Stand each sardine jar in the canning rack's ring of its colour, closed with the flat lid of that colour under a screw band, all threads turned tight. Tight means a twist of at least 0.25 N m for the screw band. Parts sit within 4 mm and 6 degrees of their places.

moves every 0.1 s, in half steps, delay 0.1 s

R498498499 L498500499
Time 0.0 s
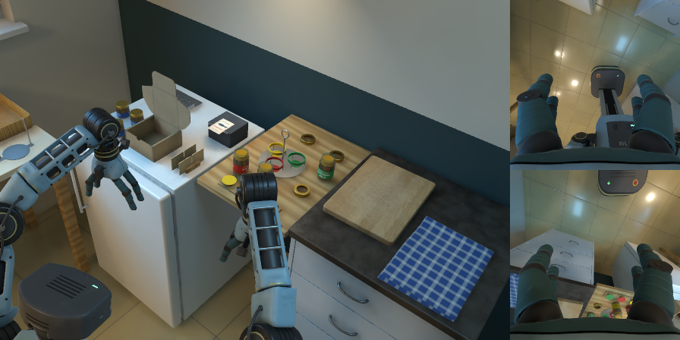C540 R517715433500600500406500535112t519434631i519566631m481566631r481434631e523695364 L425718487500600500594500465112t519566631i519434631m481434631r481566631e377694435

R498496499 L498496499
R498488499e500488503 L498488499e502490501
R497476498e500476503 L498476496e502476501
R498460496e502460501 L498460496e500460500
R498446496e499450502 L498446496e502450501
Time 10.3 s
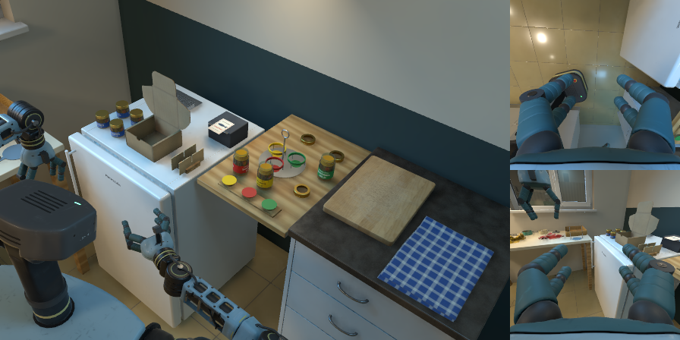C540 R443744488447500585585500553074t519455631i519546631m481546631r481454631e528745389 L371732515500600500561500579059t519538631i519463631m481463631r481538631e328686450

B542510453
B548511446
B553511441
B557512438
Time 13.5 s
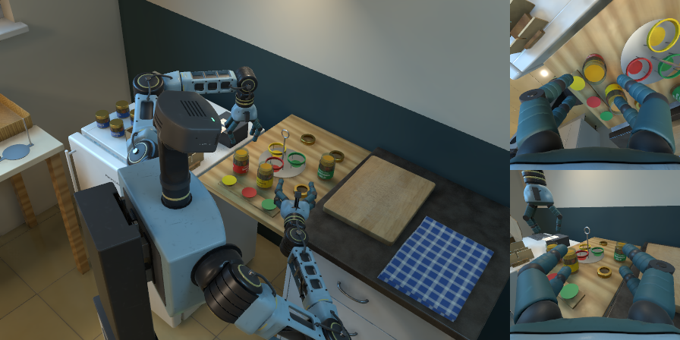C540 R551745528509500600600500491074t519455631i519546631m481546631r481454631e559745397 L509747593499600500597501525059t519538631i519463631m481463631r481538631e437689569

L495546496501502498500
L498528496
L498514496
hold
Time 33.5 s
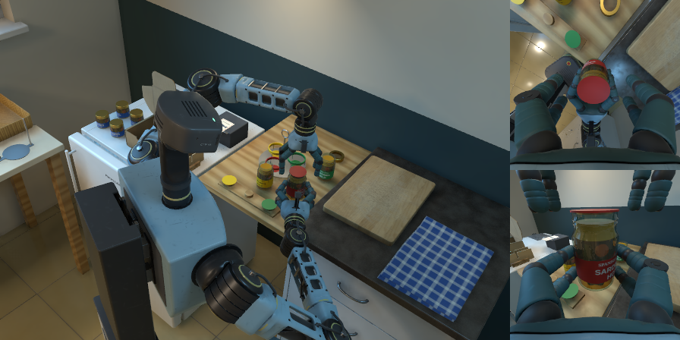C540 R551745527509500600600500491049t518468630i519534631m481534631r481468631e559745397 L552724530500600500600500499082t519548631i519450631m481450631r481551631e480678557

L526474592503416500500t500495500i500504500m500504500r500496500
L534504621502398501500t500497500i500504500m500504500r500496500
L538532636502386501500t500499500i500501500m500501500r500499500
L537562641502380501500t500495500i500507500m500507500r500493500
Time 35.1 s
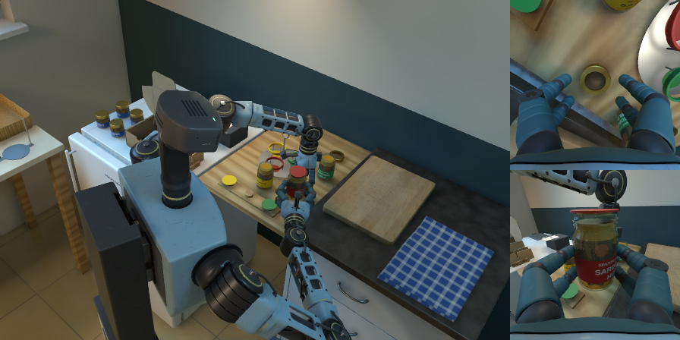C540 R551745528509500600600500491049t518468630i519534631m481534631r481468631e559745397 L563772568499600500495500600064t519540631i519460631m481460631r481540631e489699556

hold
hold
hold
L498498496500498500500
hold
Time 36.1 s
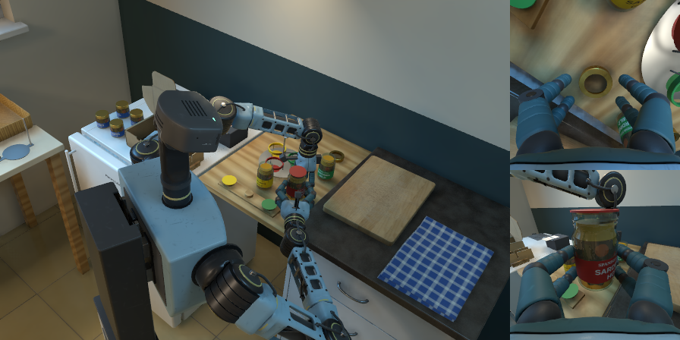C540 R551745528509500600600500491049t518468630i519534631m481534631r481468631e559745397 L563775568499600500494500600064t519540631i519460631m481460631r481540631e490700556

L501542498501500498500
L501530498
hold
hold
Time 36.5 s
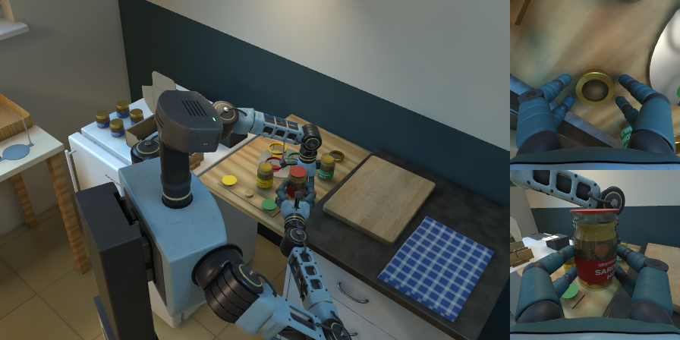C540 R551745528509500600600500491049t518468630i519534631m481534631r481468631e559745397 L563781568500600500494500600064t519540631i519460631m481460631r481540631e491704555

hold
hold
Lt500494500i500505500m500505500r500494500
Lt500488500i500511500m500511500r500488500
Lt500488500i500511500m500512500r500488500
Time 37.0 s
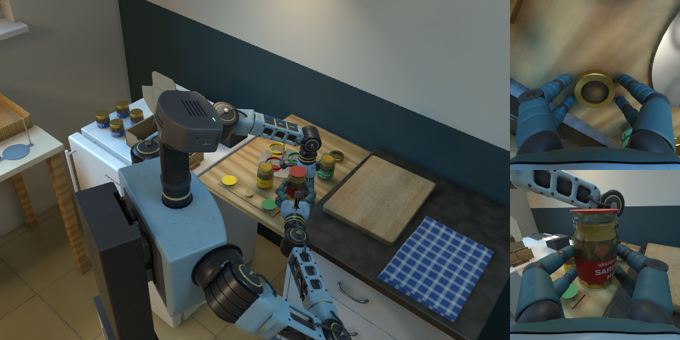C540 R551745528509500600600500491049t518468630i519534631m481534631r481468631e559745397 L564782569500600501494499600063t519539631i519460631m481461631r481540631e491704555

Lt500488500i500512500m500512500r500488500
Lt500498499i500503499m500504499r500497499
Lt500494498i500511497m500511497r500491497
Lt500489497i500519495m500519495r500484496
Lt500487497i500519495m500520495r500482495
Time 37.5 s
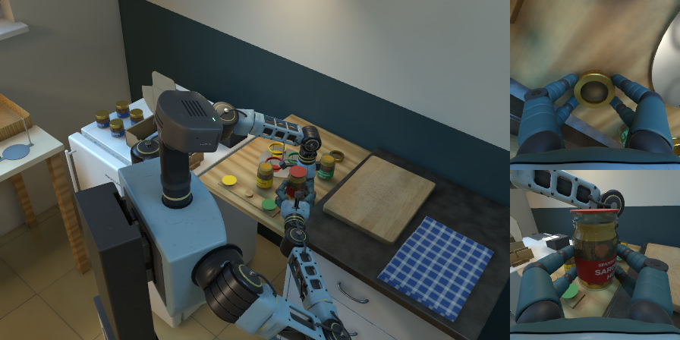C540 R551745528509500600600500491049t518468630i519534631m481534631r481468631e559745397 L564782569500600500494500600044t519530631i519469631m481469631r481529631e491704555

L497498498
Lm500518495
L497490498
L497474498500502500500
L498446499498496499500
L498414499498484499500
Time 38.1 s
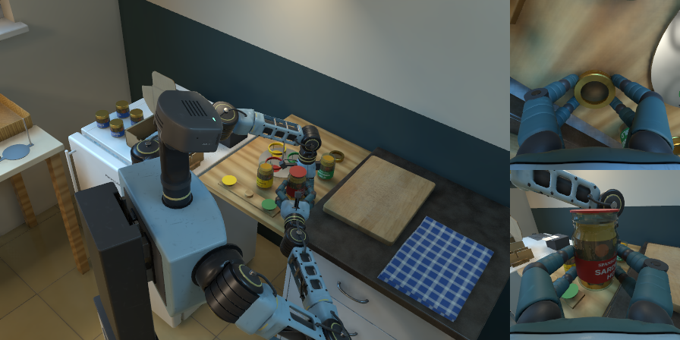C540 R551745528509500600600500491049t518468630i519534631m481534631r481468631e559745397 L563781569500600501494499600043t519529631i519470631m481470631r481529631e491703555

L497382498500468500500
L497358498500456500500
L498342496500446500500
L498334496500442500500
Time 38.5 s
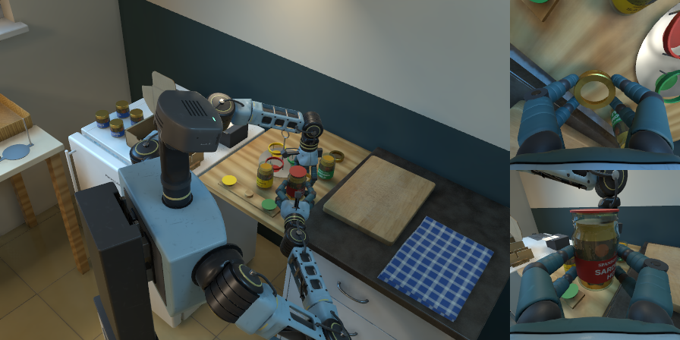C540 R551745528509500600600500491049t518468630i519534631m481534631r481468631e559745397 L564766569501600500482500598043t519529631i519470631m481470631r481529631e488696556

L496332489499440502500e500426480
L491334478499444502500
L484348458497454500500
L477370435494468498500
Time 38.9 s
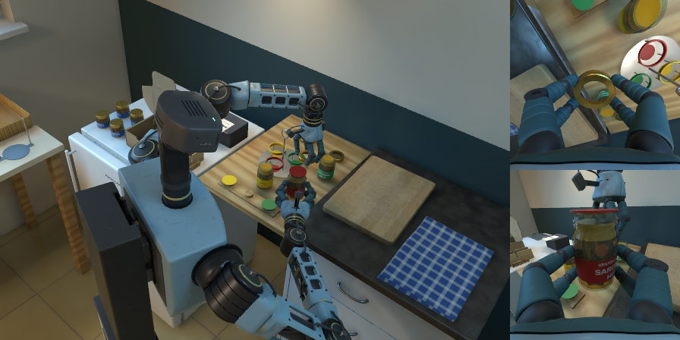C540 R551745528509500600600500491049t518468630i519534631m481534631r481468631e559745397 L563741568501600500453500588043t519529631i519470631m481470631r481529631e487685555

L466398409491482496500
L457428385489494494500
L450454367488500493500
L449474359488504493500
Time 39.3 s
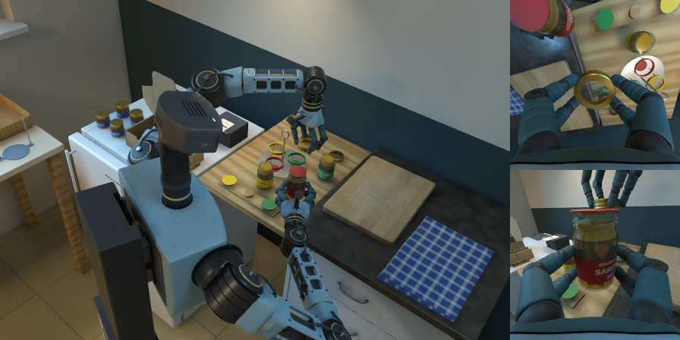C540 R551745527509500600600500491049t518468630i519534631m481534631r481468631e559745397 L559723556503600497441504580043t519529631i519470631m481470631r481529631e481676555

L452488368486506492500
L460498390486506492500
L470508420486508492500
L480514450486508492500
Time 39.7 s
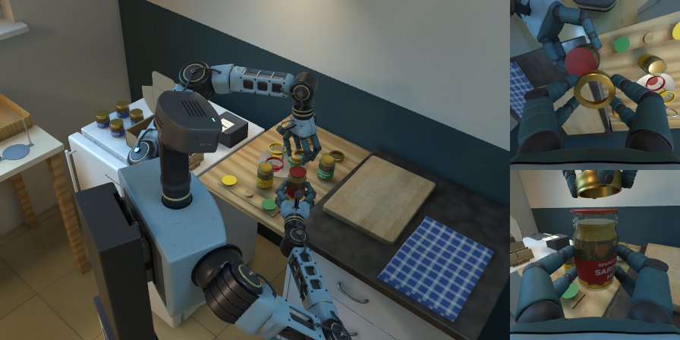C540 R551745527509500600600500491049t518468630i519534631m481534631r481468631e559745397 L552720536507599491443511581043t519529631i519470631m481470631r481529631e474673558

L489516472488506493500
hold
L496506492
hold
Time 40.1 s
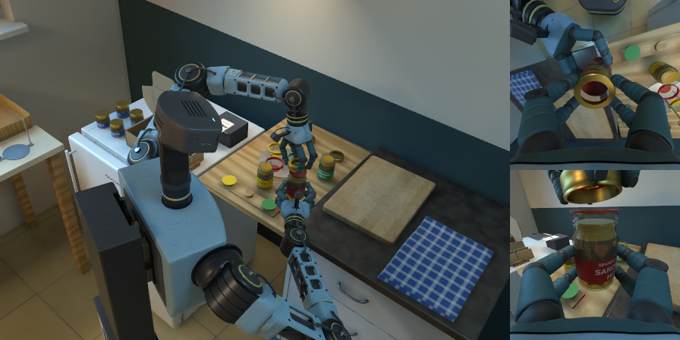C540 R551745528509500600600500491049t518468630i519534631m481534631r481468631e559745397 L550722530511598485446519582043t519529631i519470631m481470631r481529631e471675560

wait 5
L498500499
hold
hold
L498506499
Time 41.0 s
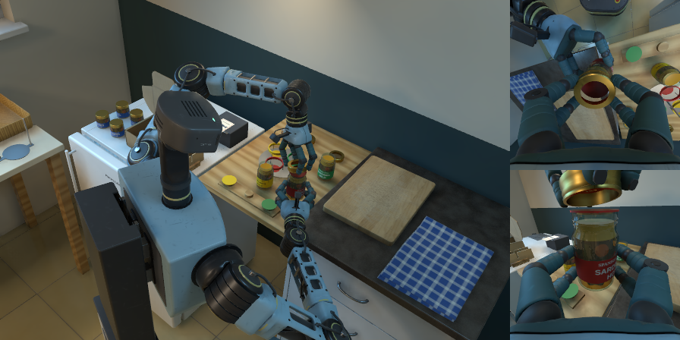C540 R551745528509500600600500491049t518468630i519534631m481534631r481468631e559745397 L550722530511598484446519582043t519529631i519470631m481470631r481529631e471675560

L501512498
L504512495
L506508489502500501500
L506506489508500506500
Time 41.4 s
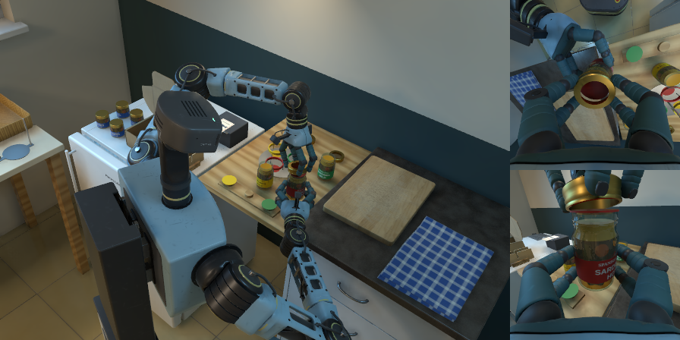C540 R551745528509500600600500491049t518468630i519534631m481534631r481468631e559745397 L551724530511598484446519582043t519529631i519470631m481470631r481529631e471676561

L504504488517500510500
L503506490524500515500
L500508493525502516500
L500510497520500513500
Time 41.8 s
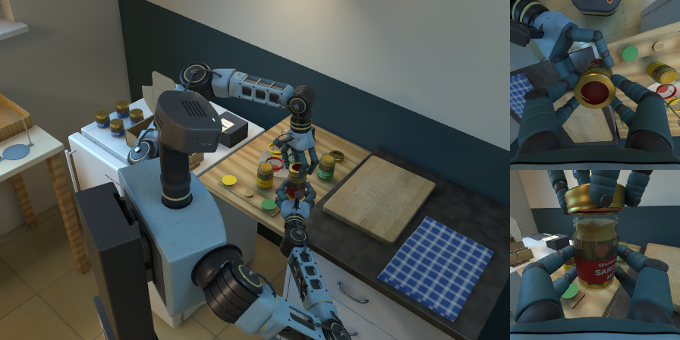C540 R551745527509500600600500491049t518468630i519534631m481534631r481468631e559746397 L551725529505600492445510583043t519529631i519470631m481470631r481529631e475674558

L498510499514500508500
L497506500509500504500
Rt501540483 Le506492492
hold
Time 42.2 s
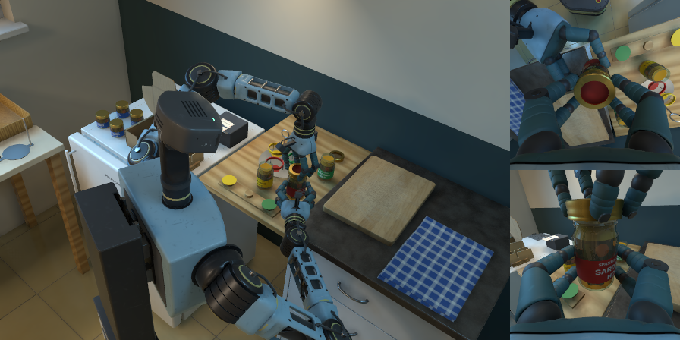C540 R551745527509500600600500491049t518468630i519534631m481534631r481468631e559745397 L551727529500600500445500584043t519529631i519470631m481471631r481529631e479673555

hold
hold
hold
L497502500500528500500i501517496m501517496r501484496
L497502498500558500500t499489497i501517496m501516496r501484496
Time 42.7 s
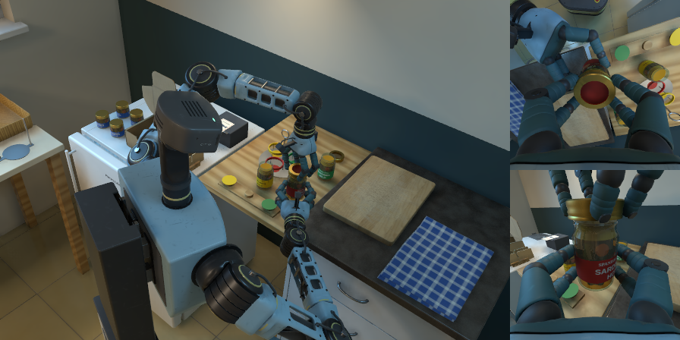C540 R551745528509500600600500491049t519468630i519534631m481534631r481468631e559745397 L551726529500600500445500584043t519529631i519470631m481471631r481529631e479671554

L497502498500596500500i501516496m501516496r501485496
L497502498500622500500t499490498i501516496m501515496r501485497
L498502499500642500500i501516496m501515496r501486497
L498502499500650500500i501516496m501515496r501486497
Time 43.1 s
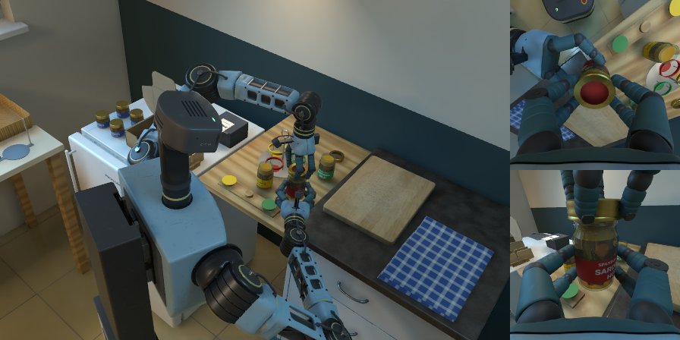C540 R551745528509500600600500491049t519468630i519534631m481534631r481468631e559745397 L551727529500600500482500598043t519529630i519470631m481470631r481528630e479673555

L497502498500654500500i501515496m501515496r501486497
L497502498500654500500i501515496m501515497r501486497e506518505
L497502498500656500500i501515496m501515497r501487497
L497502498500656500500i501515497m501515497r501487497
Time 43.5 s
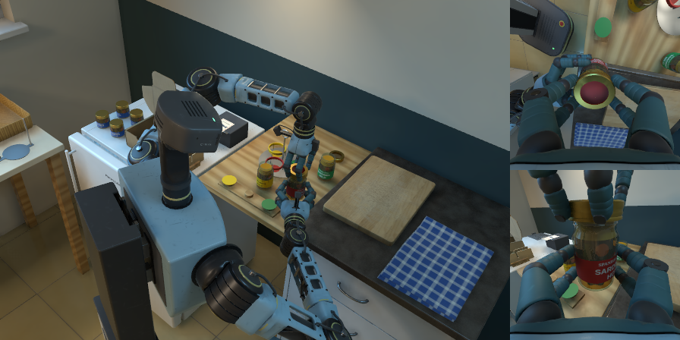C540 R551745528509500600600500491049t519468630i519534631m481534631r481468631e559745397 L551727529501600500558500582043t519529630i519470631m481470631r481528631e480677557

L497502498500656500500
L498502499500654500500
L497502500500654500500
L497502500500654500500e506514502
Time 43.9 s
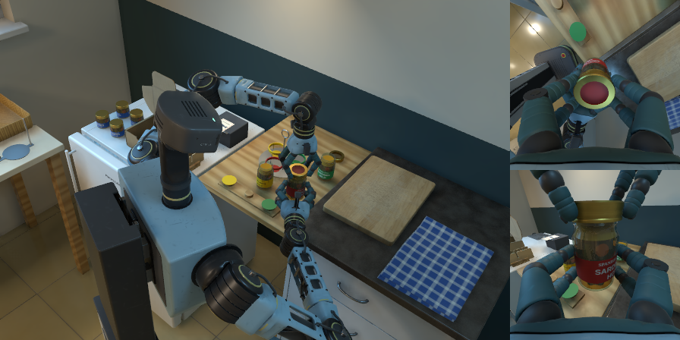C540 R551745528509500600600500491049t519468630i519534631m481534631r481468631e559745397 L551727529500600500599500513043t519529630i519470631m481470631r481528630e480680558

L496502499500656500500
L496500499500656500500
L497500498500656500500
L498502499500656500500
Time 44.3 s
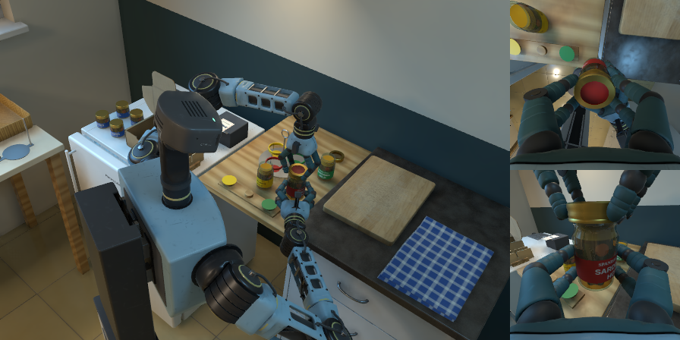C540 R551745528509500600600500491049t519468630i519534631m481534631r481468631e559745397 L551727529500600500577500437043t519529630i519470631m481470631r481529631e481682558

L498502499500654500500
L498502499500654500500
L498502499500654500500e504510501
L498502499500654500500
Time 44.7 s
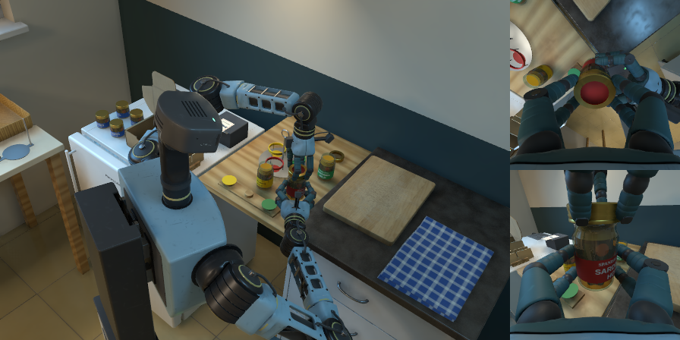C540 R551745528509500600600500491049t519468630i519534631m481534631r481468631e559745397 L551727529500600500506500400043t519529630i519470631m481470631r481529631e482685559

L497500498500654500500
L497500498500654500500
L498500499500654500500
L498502499500652500500
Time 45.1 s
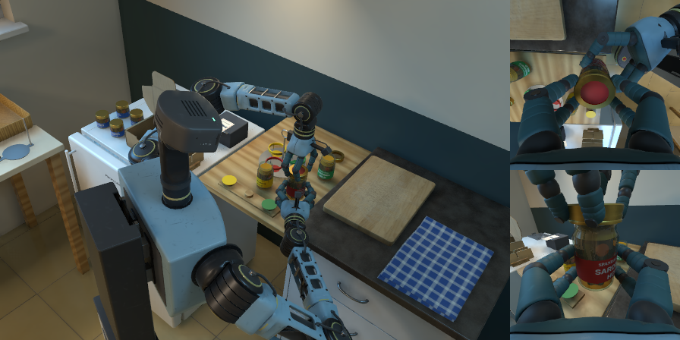C540 R551745528509500600600500491049t519468630i519534631m481534631r481468631e559745397 L551727529500600500431500428043t519529630i519470631m481470631r481529631e482686559

L498502499500636500500
L498502499500614500500
L498500499500576500500
hold
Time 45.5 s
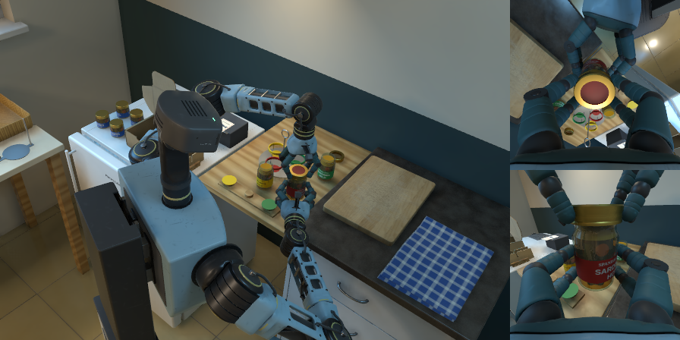C540 R551745528509500600600500491049t519468630i519534631m481534631r481468631e559745397 L551728529500600500400500494043t519529630i519470631m481470631r481529631e483688559

hold
hold
hold
hold
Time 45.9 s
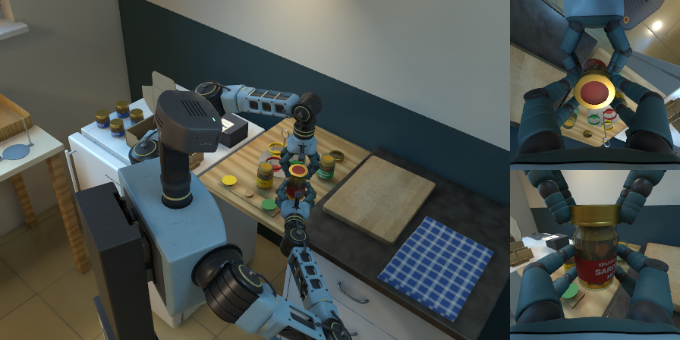C540 R551745528509500600600500491049t519468630i519534631m481534631r481468631e559745397 L551728529500600500401500512045t519530631i519469631m481470631r481529631e483689559

Lt500493499i501511498m501511498r501490498
Lt500498500i500504500m500504500r500497500
Lt500501500i500499500m500499500r500501500
L497500498500496500500t500503500i500497500m500497500r500503500
L497500498500474500500t500505500i500495500m500495500r500505500e498494499
L497500498500444500500t500506500i500494500m500493500r500507500
L498500499500410500500t500505500m500495500
L498498499500386500500i500498500r500503500
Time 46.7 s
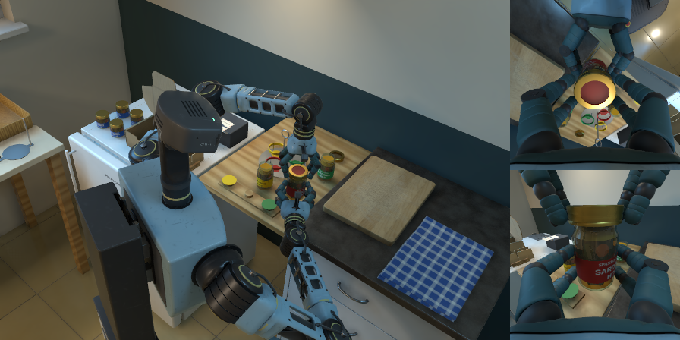C540 R551745527509500600600500491049t519468630i519534631m481534631r481468631e559745397 L551728529500600500400500496055t519536631i519464631m481464631r481535631e483688559

L498498499500370500500t500501500m500499500
L497498498500362500500
L497498498500360500500e497486498
L497498498500360500500
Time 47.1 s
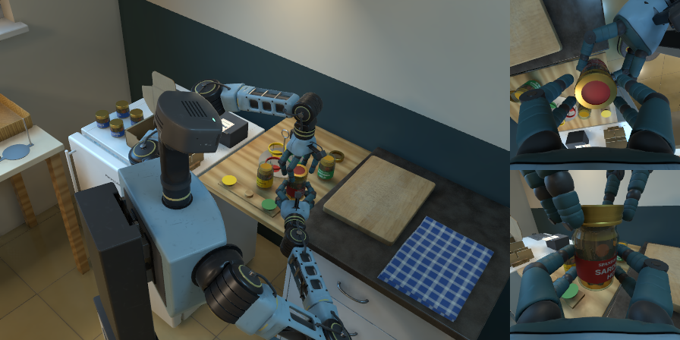C540 R551745527509500600600500491049t519468630i519534631m481534631r481468631e559745397 L551728529499600500425500434058t519537631i519463631m481463631r481537631e482687559

L498498499501360498500
L498498499501358498500
L498498499501358498500
L497500498500358500500
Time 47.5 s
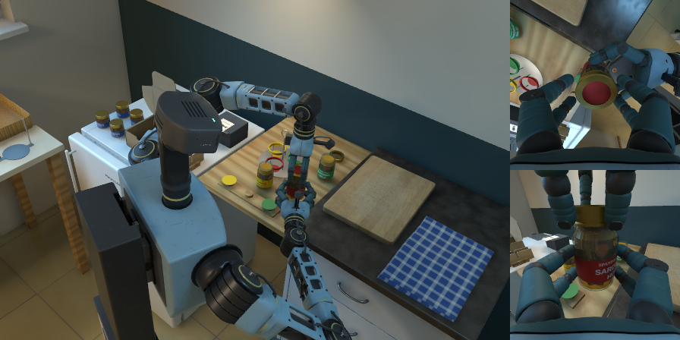C540 R551745527509500600600500491049t519468630i519534631m481534631r481468631e559746397 L551728529500600500490500400058t519537631i519463631m481463631r481537631e482685559

L498500496500360500500e501486496
L498498496500360500500
L497498498500360500500
L497498498500360500500
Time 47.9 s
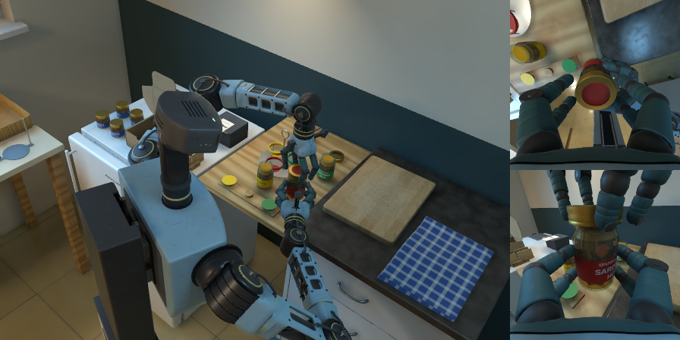C540 R551745527509500600600500491049t519468630i519534631m481534631r481468631e559745397 L551728529500600500561500421058t519537631i519463631m481463631r481537631e481683558

L498498499500370500500
L498498499500386500500
L498500499500420500500
hold
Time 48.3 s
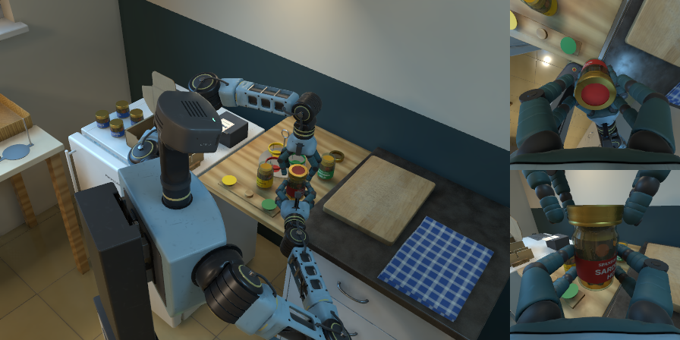C540 R551745527509500600600500491049t519468630i519534631m481534631r481468631e559745397 L551728529500600499597500476058t519537631i519463631m481463631r481537631e481682558

hold
hold
Ri501443463m501442463r501555465
hold
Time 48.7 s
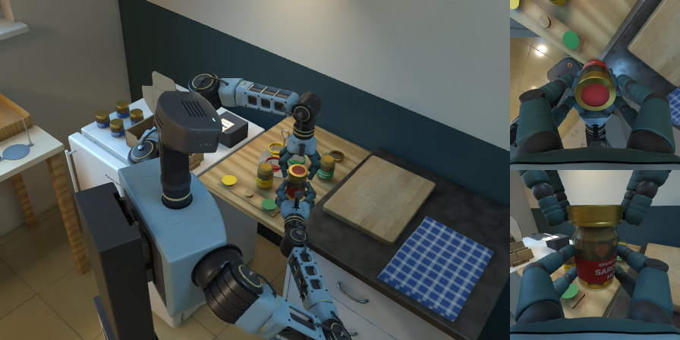C540 R551745527509500600600500491049t519468630i519534631m481534631r481468631e559745397 L551728529500600499599500489058t519537631i519463631m481463631r481537631e480681558

Ri501443463m501442463r501555465 Lt500494500i500506500m500506500r500494500
Ri501443463m501442463r501555465 Lt500488500i500512500m500512500r500488500
Ri501443463m501442463r501555465 L497498498500504500500t500488500i500512500m500512500r500488500
Ri501443463m501442463r501555465 L497498498500526500500t500501500i500501500m500501500r500499500
Ri501443463m501442463r501555465 L497498498500554500500t500499499i500504498m500507498r500493498e504500498
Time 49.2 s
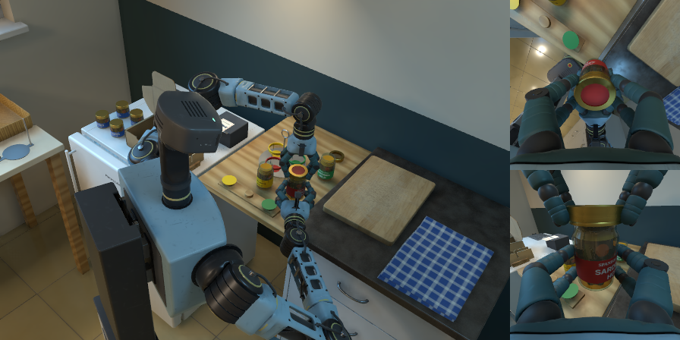C540 R551745527509500600600500491049t519468630i519534631m481534631r481468631e559745397 L551728529500600499599500488042t519529631i519471631m481468631r481531631e480681558

Ri501443463m501442463r501555465 L498500499500588500500t500494498i500511497m500514497r500486497
Ri501443463m501442463r501555465 L498500499500612500500t500491498i500514496m500516496r500483496
Ri501443463m501442463r501555465 L498498499501626498500i500512497
Ri501443463m501442463r501555465 L497498498501632498500
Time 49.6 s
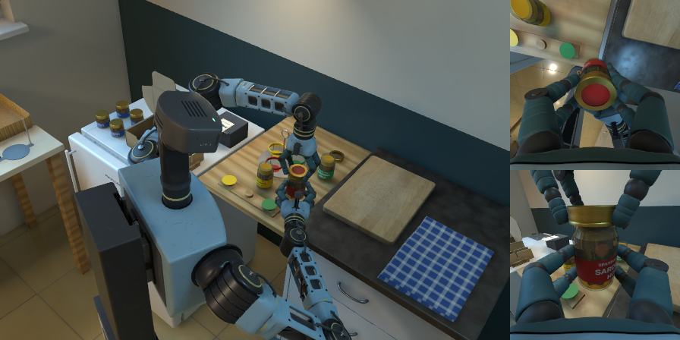C540 R551745527509500600600500491049t519468630i519534631m481534631r481468631e559745397 L551728529500600499584500446041t519529630i519472630m481470631r481531631e481682558

Ri501443463m501442463r501555465 L497498498501634498500m500514497r500483496
Ri501443463m501442463r501555465 L497500498500636500500e508510499
Ri501443463m501442463r502555465 L497500498500636500500
Ri502443463m502442463r502555465 L497498498500636500500
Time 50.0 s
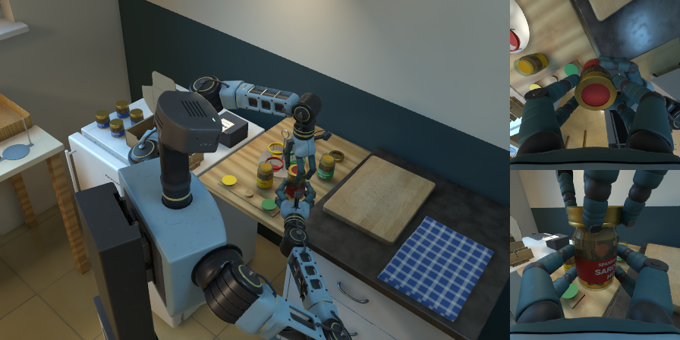C540 R551745528509500600600499491049t519468630i519534631m481534631r481468631e559745397 L551728529500600500529500404041t519529630i519472630m481470631r481531631e481684559

Ri502443463m502442463r502555465 L497498498500636500500
Ri502443463m502442463r502555465 L498498499500636500500
Ri502443463m502442463r502555465 L498500499500636500500
Ri502443463m502442463r502555465 L498498499500634500500e502510501
